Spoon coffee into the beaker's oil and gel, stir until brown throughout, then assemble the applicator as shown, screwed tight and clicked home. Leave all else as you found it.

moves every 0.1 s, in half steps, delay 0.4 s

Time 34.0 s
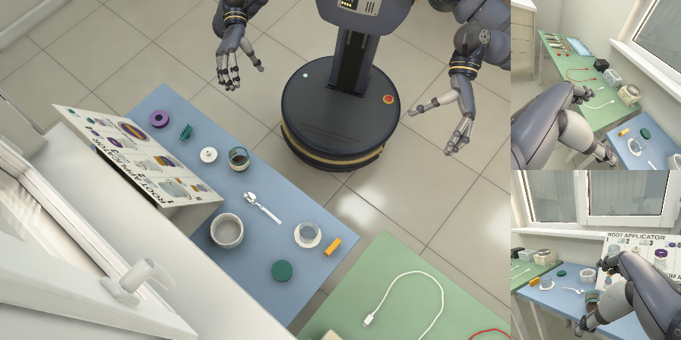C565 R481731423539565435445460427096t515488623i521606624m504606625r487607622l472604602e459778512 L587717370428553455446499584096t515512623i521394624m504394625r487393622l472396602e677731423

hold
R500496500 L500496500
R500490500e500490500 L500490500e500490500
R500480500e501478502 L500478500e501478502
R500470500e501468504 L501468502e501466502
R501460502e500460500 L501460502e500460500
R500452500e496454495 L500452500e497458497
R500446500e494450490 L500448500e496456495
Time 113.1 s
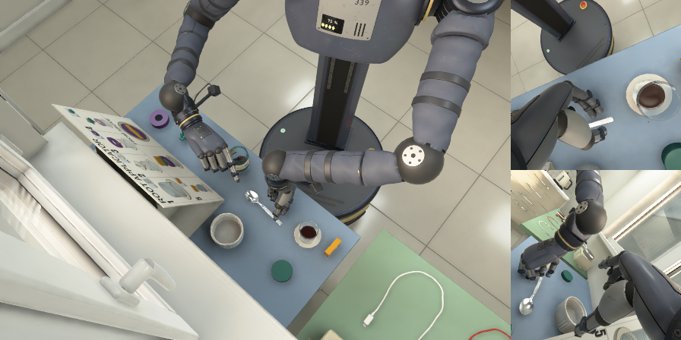C565 R466745361521582447560446441071t515488623i515605624m506543575r490540566l479539560e447729476 L500781344474578444462438431020t515471624i523436625m506436625r490460566l478461560e568693341

R487500520519518484500t500511503i500489503m500500498r500500499l500500499 L508450510501498502500
R477512535529528475500t500511501i500489501m500500499r500501500l501500500 L510438504504488509500
R470528549537534468500t500511500i500490500r500500501 L511442496507474517500
R462542556540536466500t500507499i500492499m500500501r500500501 L516454485512460525500
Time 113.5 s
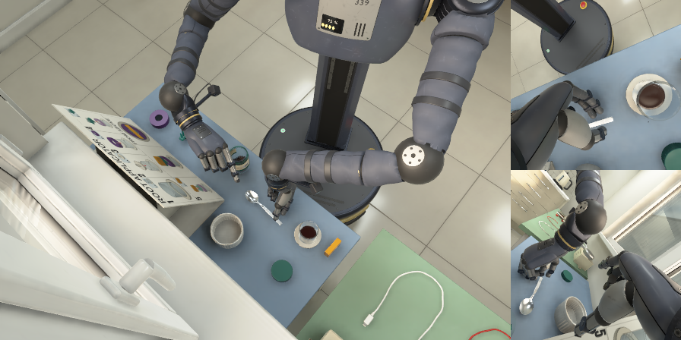C565 R465745361521582448559446440071t515488623i515605624m506543575r490540566l479539560e447729476 L500780344474579444462438431020t515471624i523436625m506436625r490460566l479461560e568693341

R461548559540536466500t500508499i500490499 L517466478515452531500
R459552560539536467500t500511500i500489500 L522474474515450533500e584504490
R459556560539534469500t500511500i500488500 L523476471515450533500e584504494
R461560559541534468500t500511500i500489500 L524476469515450533500
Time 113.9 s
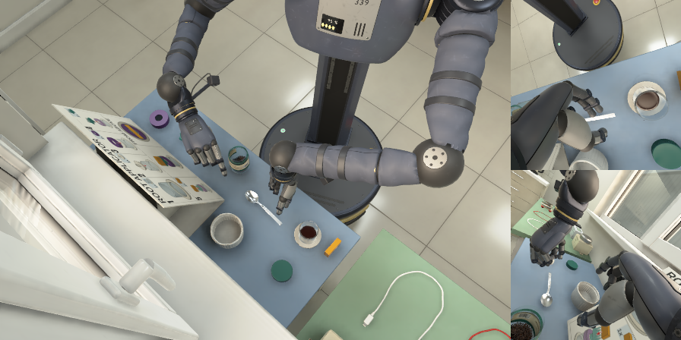C565 R460749370529588462534454418050t515502625i515591626m506543574r490540566l479539560e448726483 L502767345475578443477438425026t514474624i523433625m506433625r490460566l479461560e574688336

R464560555539534469500t500509500i500495500 L526476468515450533500
R473552541533528474500t500499500 L528476467513448533500
R484538524524522480500t500504499i500492499m500500499r500500498l500500499 L529476469513448533500
R492520512513512490500t500499500i500499500m500501500r500500499l499500500 L528478467513450533500
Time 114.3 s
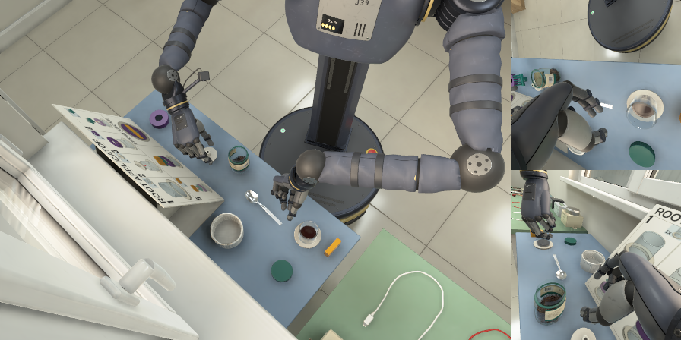C565 R452760384544587479501476403032t515513625i515578625m506543574r490540566l479539560e451722492 L507762339477579443522447418026t514474624i523433625m506433625r490460566l479461560e592688334

R497508503t500507499i500494499m500500499l500500499 L527478465515450533500
Rt500502500i500502500m500500501r500500501l500500501 L526478468515450533500
Rt500505499i500496499m501500500r499500500l501500500 L526478468513450533500
Rt500500501i500502501m500500501r500500501 L528480467513450532500
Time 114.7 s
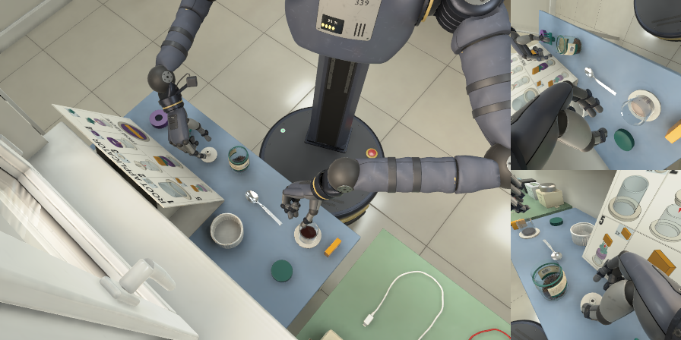C565 R448770392556582487479499402024t515518624i515571625m506543574r490540566l479539559e452720495 L513756332480580444563467430026t514474624i523433625m506433625r490460566l479461560e610691337

L528480467515450533500
L527480465515448533500
L528480467513448533500
L526482468513450532500
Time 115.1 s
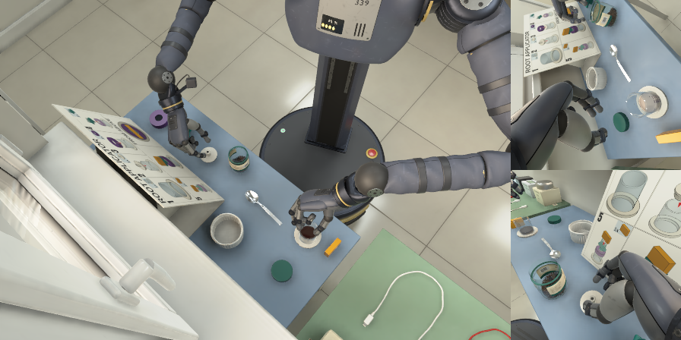C565 R447771392556582488479500402019t515522624i515570625m506543574r490540566l479539559e452720495 L518752325481582446590492456026t514474624i523433625m506433625r490460566l479461560e625696343

L526484468513450532500
L526486468515448533500
L525488471515448533500
L522490474513448533500
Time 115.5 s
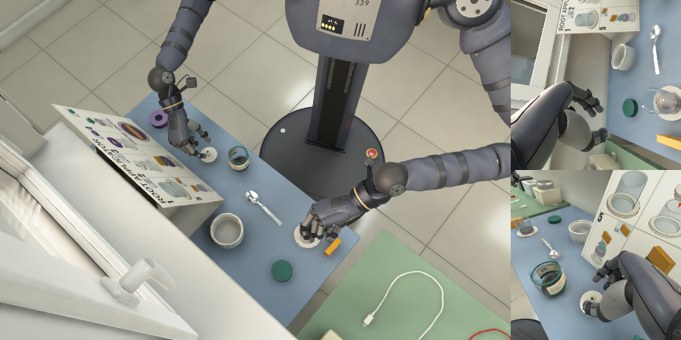C565 R447771392556582488479500402021t515521625i516572626m506543574r490540566l479539559e452720495 L524747318481583448598518494026t514474624i523433625m506433625r490460566l479461560e634704353

L519494477513450532500
L513500484511456528500
L508504488508466520500
L502504495504480511500
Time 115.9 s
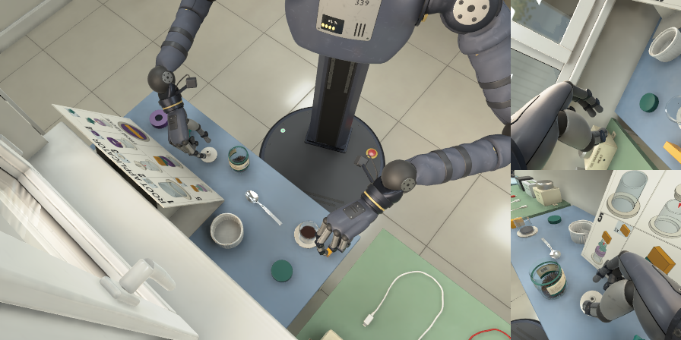C565 R447771392556582488479500402021t515521625i516572626m506543574r490540566l479539559e452720495 L530744311480584450586539533026t514474624i523433625m506433625r490460566l479461560e637715365

hold
hold
hold
hold
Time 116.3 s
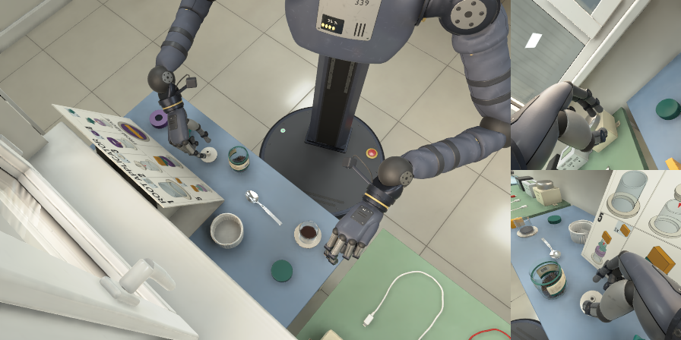C565 R447771392556582488479500402021t515521625i516572626m506543574r490540566l479539559e452720495 L533744307479585451564550558026t514474624i523433625m506433625r490460566l479461560e632727377

hold
hold
L498500501
hold
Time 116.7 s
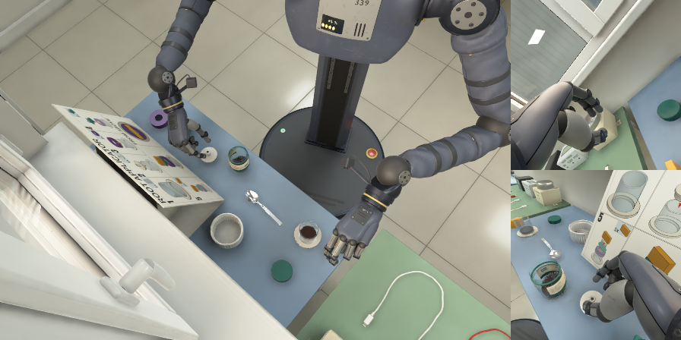C565 R447771392556582488479500402021t515521625i516572626m506543574r490540566l479539559e452720495 L533744307479584451563550559026t514474624i523433625m506433625r490460566l479461560e631729378

hold
hold
R500520500
R502538499
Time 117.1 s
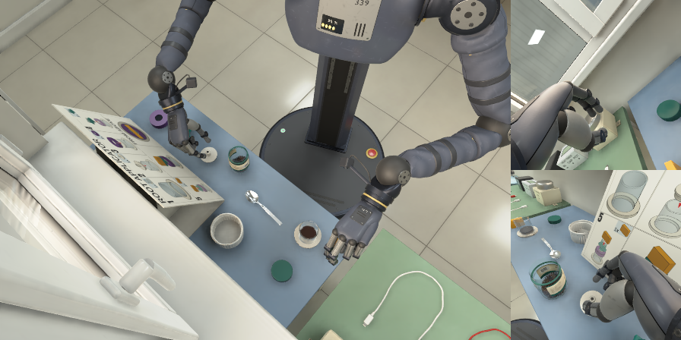C565 R447771392556582488479500402021t515521625i516572626m506543574r490540566l479539559e452720495 L532744308479584451563550559026t514474624i523433625m506433625r490460566l479461560e631729378

R502544499
R500538500
R500522500
hold
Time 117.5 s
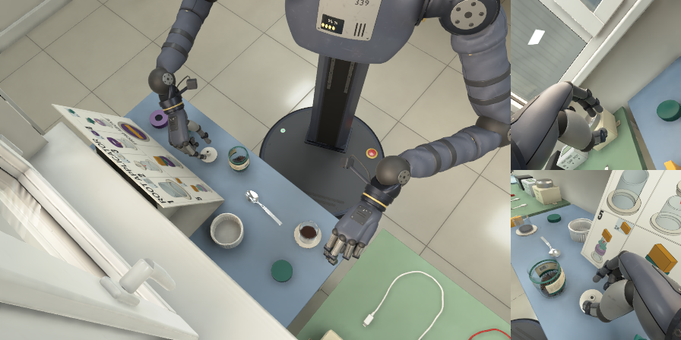C565 R447774392556582488479500402021t515521625i516572626m506543574r490540566l479539559e452721495 L532744308479584451563550559026t514474624i523433625m506433625r490460566l479461560e631729378

R500500500
Rt500500499
Rt500506500i500495500
Ri500494500
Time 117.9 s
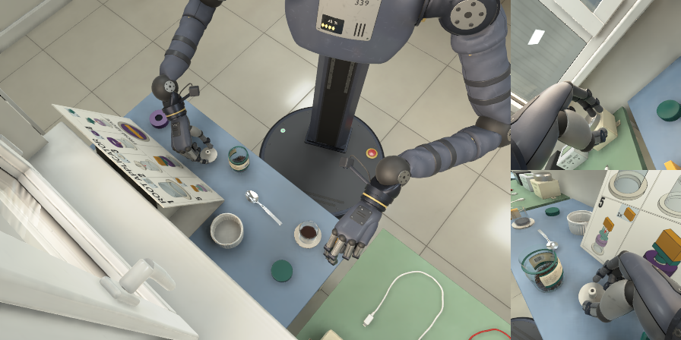C565 R448780392556582488479500402021t515521625i516572626m506543574r490540566l479539559e454723493 L532744308479584451563550559026t514474624i523433625m506433625r490460566l479461560e631729378

Rt500505500i500493500
Rt500506500i500493500
Rt500506500i500493500
Ri500493500
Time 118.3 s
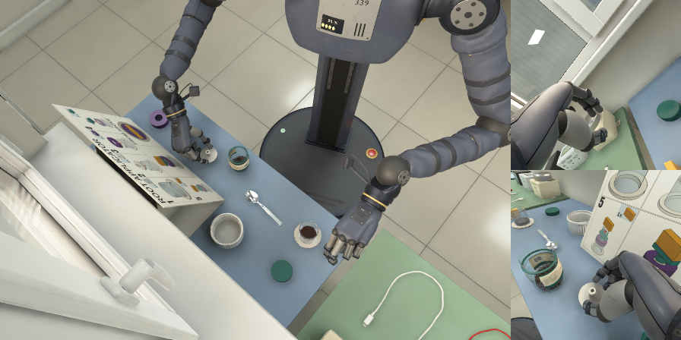C565 R448780392556582488479500402018t515524625i516570626m506543574r490540566l479539559e454723493 L532744308479584451563550559026t514474624i523433625m506433625r490460566l479461560e631729378

Rt499505500i500493500
Rt500506500i501493500
Rt500502499i501496499
Rt500507498i501492497m500500499r500500499
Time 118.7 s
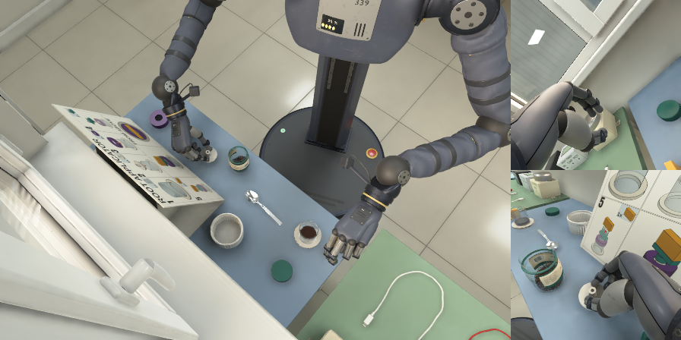C565 R448780392556582488479500402007t515531625i516562626m506543574r490540566l479539559e454723493 L532744308479584451563550559026t514474624i523433625m506433625r490460566l479461560e631729378

Rt501512495i502487494m500500497r500500497l500500498
Rt501512496i502489496l500500497
Rm500500497r500500497
Rm500500497r500500497l501500497
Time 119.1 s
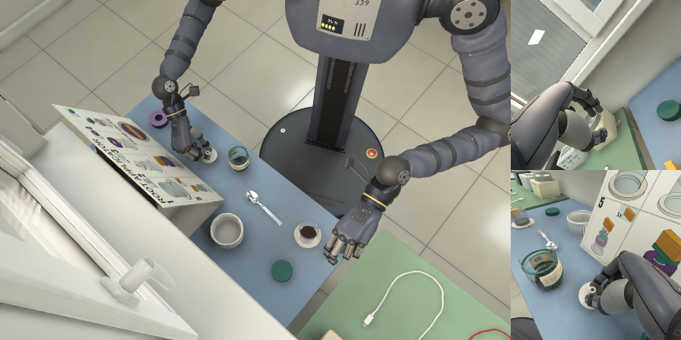C565 R448780392556582487479500402003t515533625i516558627m506543574r490540566l479539559e454723493 L532744308479584451563550559026t514474624i523433625m506433625r490460566l479461560e631729378

Rm500500497r500500497
hold
Rt501512497i501488496m500500497r500500497l500500498
R500496500m500500497l500500498
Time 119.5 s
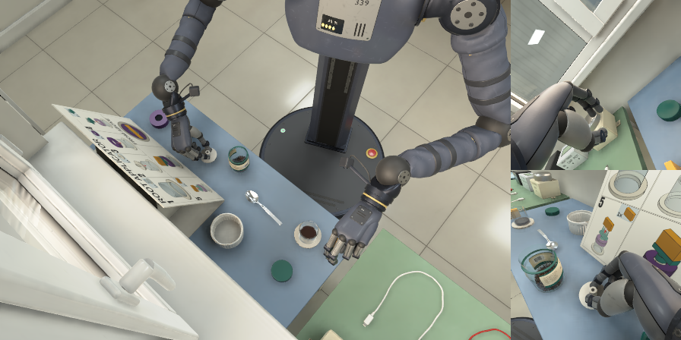C565 R448780392556582488479500402002t515533624i517557626m506543571r490540563l479539557e454723493 L532744308479584451563550559026t514474624i523433625m506433625r490460566l479461560e631729378

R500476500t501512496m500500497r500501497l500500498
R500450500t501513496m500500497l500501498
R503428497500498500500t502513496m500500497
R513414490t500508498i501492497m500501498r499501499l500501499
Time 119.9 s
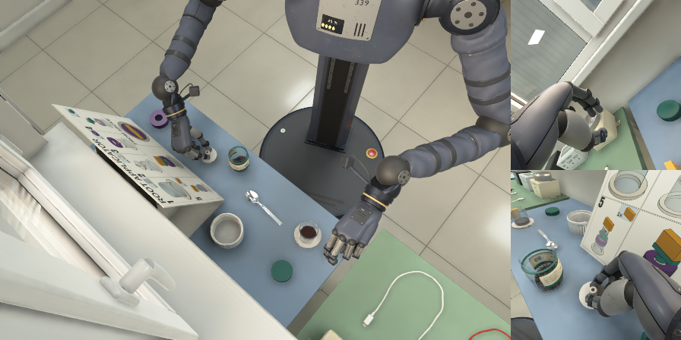C565 R448780392556582488479500402002t515533624i516557626m506544568r491540560l479539554e454723493 L532744308479584451563550559026t514474624i523433625m506433625r490460566l479461560e631729378

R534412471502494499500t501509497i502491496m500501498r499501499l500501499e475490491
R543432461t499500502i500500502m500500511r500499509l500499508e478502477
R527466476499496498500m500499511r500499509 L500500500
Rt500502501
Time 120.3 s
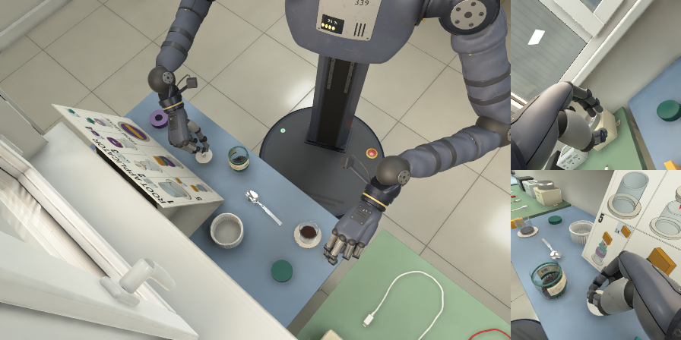C565 R448768391556582488479500402000t516540623i517551624m506544564r491541557l479540552e451720495 L532744308479584451563550559026t514474624i523433625m506433625r490460566l479461560e631729378

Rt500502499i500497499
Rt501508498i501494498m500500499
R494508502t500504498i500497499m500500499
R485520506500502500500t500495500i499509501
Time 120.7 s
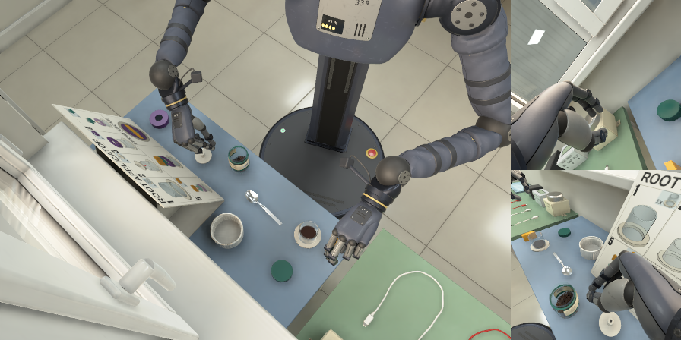C565 R454756386556582490482500402000t515539625i517551626m506543573r490540565l479539559e447719492 L532744307479585451563550559026t514474624i523433625m506433625r490460566l479461560e630729378

R480528510t500486500i498521502m500500501
R478530511500502500500t500484500i498519500
R478530511t500488500i499516499
R478530511500502500500i499507498
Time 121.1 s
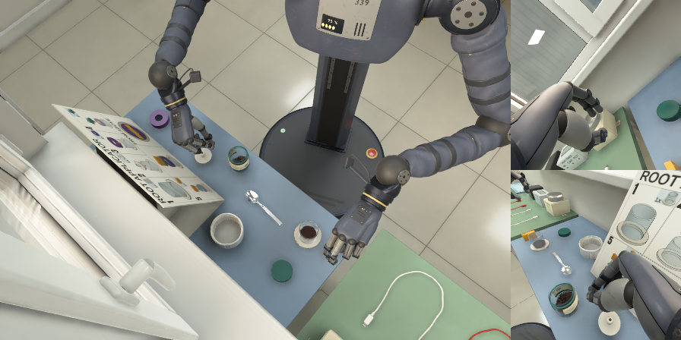C565 R453758386557582490482500402000t515538625i517550625m506543573r490540566l479539560e447719493 L532744308479584451563550559026t514474624i523433625m506433625r490460566l479461560e630729378

R478530511
R478528511500502500500i500501500
R480530508
R483532507500502500500
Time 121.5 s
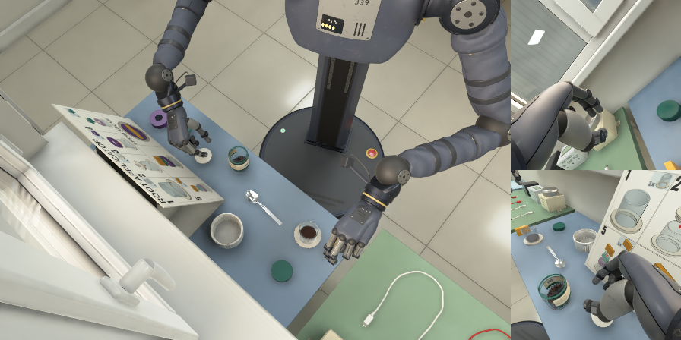C565 R449764389557582489481500402018t515523625i515570626m506544574r490540566l479539560e448719493 L532744308479584451563550559026t514474624i523433625m506433625r490460566l479461560e630729378

R489532504
R495532504
R499534503
R500532500
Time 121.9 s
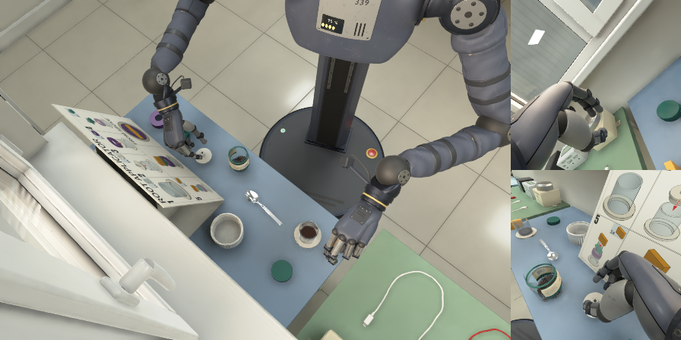C565 R445770390557582488480500402020t515522625i515572626m506543574r490540566l479539560e449720493 L532744308479584451563550559026t514474624i523433625m506433625r490460566l479461560e630729378

R500522500
R500510500
hold
hold
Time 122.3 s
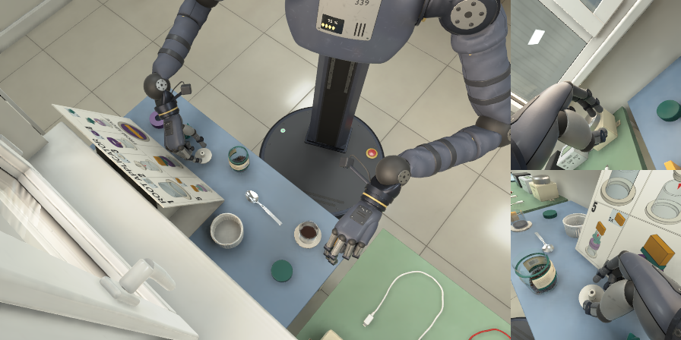C565 R443778391557582488479500402021t515522625i515572626m506543574r490540566l479539560e451722492 L532744308479584451563550559026t514474624i523433625m506433625r490460566l479461560e630729378

Rt500503500i500498500
Rt500506500i500494500
Rt500506500
Rt500505500i500494500
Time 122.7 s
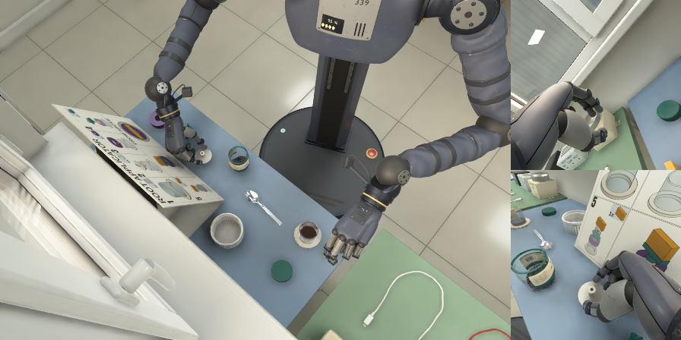C565 R443780391557582488479500402021t515522625i515572626m506543574r490540566l479539560e452723491 L532744308479584451563550559026t514474624i523433625m506433625r490460566l479461560e630729378

Rt500505500i500494500
Rt500505500i500494500
Rt500502499i500497499
Rt501507498i501493498m500500499r500500499l500500499
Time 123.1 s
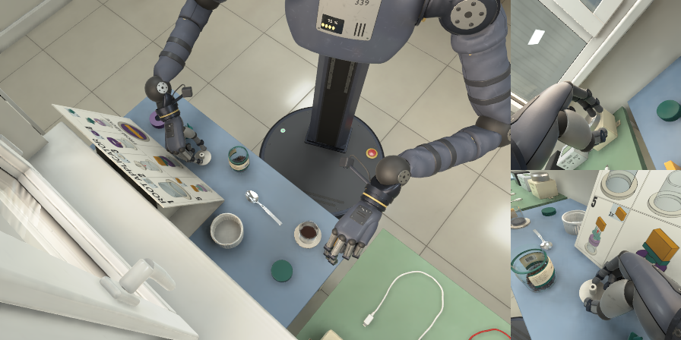C565 R443780391556582488479500402013t515528625i515567626m506543574r490540566l479539560e452723491 L532744308479584451563550559026t514474624i523433625m506433625r490460566l479461560e630729378

Rt501510497i502490497m500500497r500500497l501500497
Rt501511497i502489497
Rt500510497i501490497m500500497r500500497
Rm500500497r500500497l501500498
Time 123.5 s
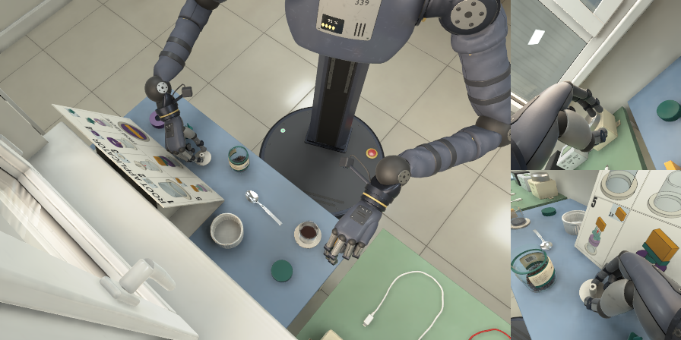C565 R443780391556582488479500402010t515529625i515564626m506543574r490540566l479539560e452723491 L532744308479584451563550559026t514474624i523433625m506433625r490460566l479461560e630729378

Rm500500497l500500498
Rm500500497r500500497l500500498
Rm500500497r500500497l500500498
hold
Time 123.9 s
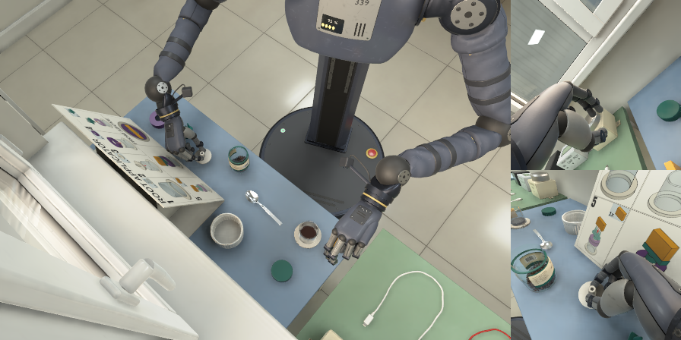C565 R443780391556582488479500402002t515534623i516558625m506544571r490540563l479539557e452723491 L532744308479584451563550559026t514474624i523433625m506433625r490460566l479461560e630729378

R500482500t502509498m500500497r500501497l500501498
R500458500
R505436496m500500497l500501498
R515424490500498500500
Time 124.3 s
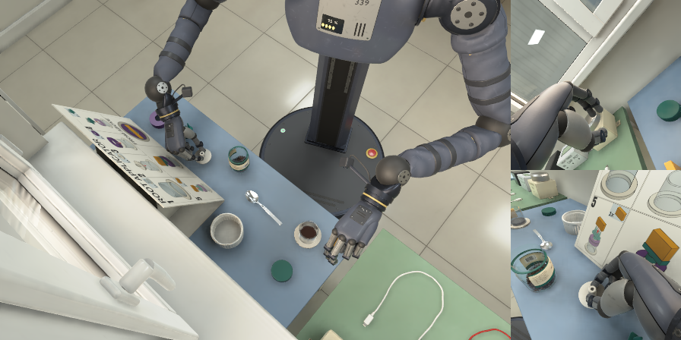C565 R443780391556582488479500402002t515534623i516558625m506544567r490540559l479539554e452723491 L532744308479584451563550559026t514474624i523433625m506433625r490460566l479461560e630729378

R539424469500494500500t501509497m500501498r499501499l500501499
R564432446500492500500
R583446432500492500500
R589460427502492499500r500502499e486534434
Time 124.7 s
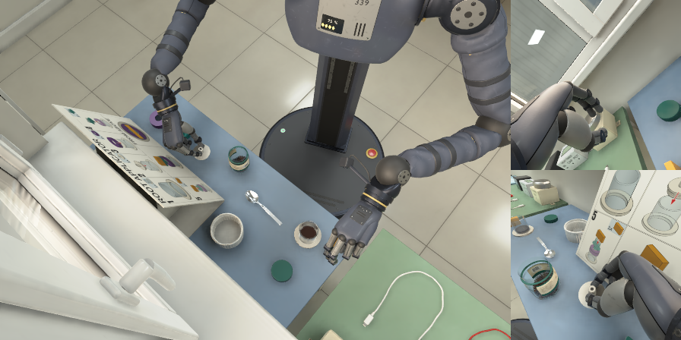C565 R443772391556582488479500402002t515534624i516558625m507544565r490541557l479540552e450721493 L532744308479584451563550559026t514474624i523433625m506433625r490460566l479461560e630729378

R592470424502490499500e498544421
R594474423500492500500e507548411
R594480423500492500500e518548406
R596486422499492498500
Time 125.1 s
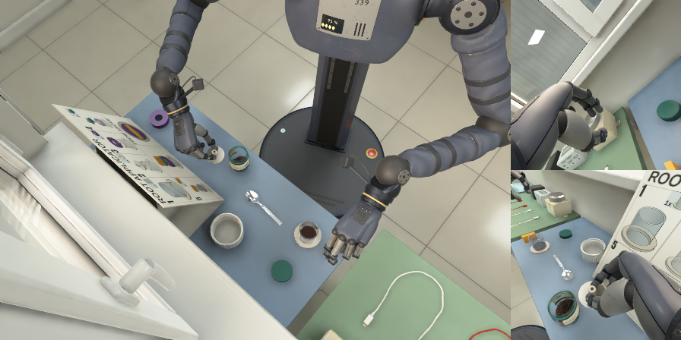C565 R458757379557582492485500401002t515534624i516559625m507545563r490542556l478541551e444721488 L532744308479584451563550559026t514474624i523433625m506433625r490460566l479461560e630729378

R596492422500492500500
R596498422498492501500
R596502422498492501500
R596508422500492500500
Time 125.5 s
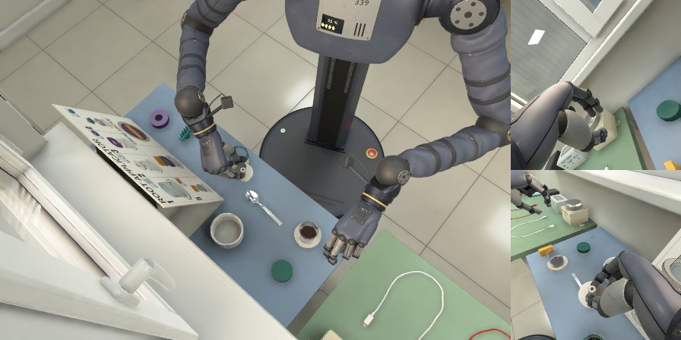C565 R478752362557582496491501400002t515534624i516559625m507545563r490543556l478541551e445731469 L532744308479584451563550559026t514474624i523433625m506433625r490460566l479461560e630729378

R594520423500492500500
R589532427500492500500
R570542444500492500500
R545552462500494500500e516498465
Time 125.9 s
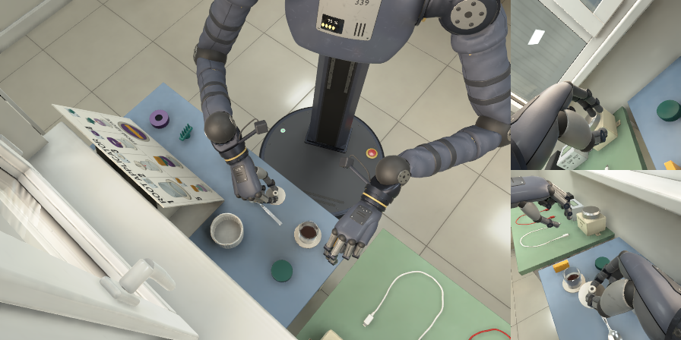C565 R499752346557582500498501400002t515534624i516559625m507545563r490543556l478541551e454738447 L532744308479584451563550559026t514474624i523433625m506433625r490460566l479461560e630729378

R521542483e496496484
R505518496
hold
hold
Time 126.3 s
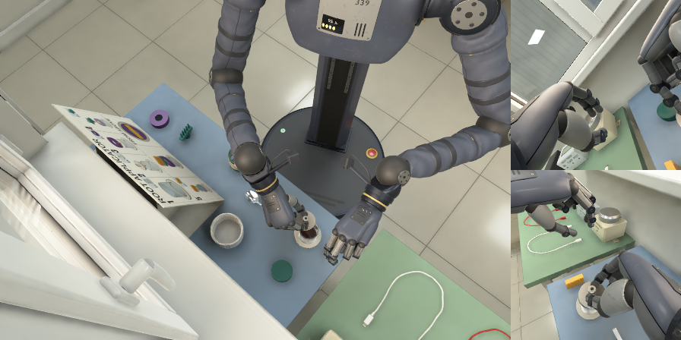C565 R517759332557582504504502400002t515534624i516559625m507545563r490543556l478541551e465740430 L532744308479585451563550559026t514474624i523433625m506433625r490460566l479461560e630729378

R500514500497500499500
R500528500
R498530501499500498500
R498522501
